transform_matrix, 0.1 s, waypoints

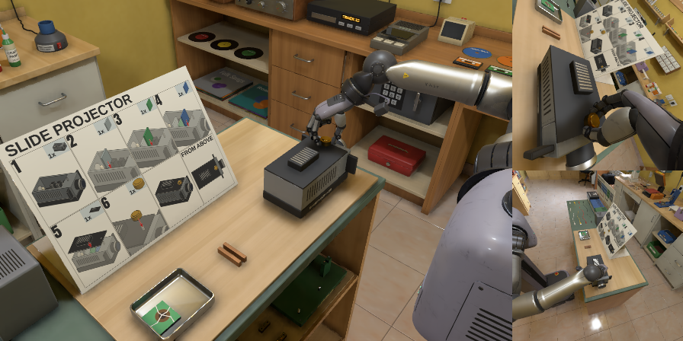R 449 -354 919, 0 0 -100, 84 54 0, 22, tips 13 22 104, 20 55 105, 5 57 105, -9 36 47. Base. Camera 101 423 1483, 45 -65 -62, -82 -57 0
matrix: -0.536 0.844 -0.001 0.449 0.844 0.536 0.002 -0.354 0.003 0.000 -1.000 0.919; gripper: 0.022; thumb: 0.013 0.022 0.104; index: 0.020 0.055 0.105; middle: 0.005 0.057 0.105; ring: -0.009 0.036 0.047
base: 0.000 0.000 0.000

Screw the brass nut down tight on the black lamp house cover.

matrix: -0.912 0.409 -0.009 0.448 0.409 0.912 -0.006 -0.356 0.006 -0.009 -1.000 0.918; gripper: 0.031; thumb: 0.013 0.017 0.104; index: 0.020 0.061 0.105; middle: 0.005 0.063 0.105; ring: -0.009 0.037 0.047
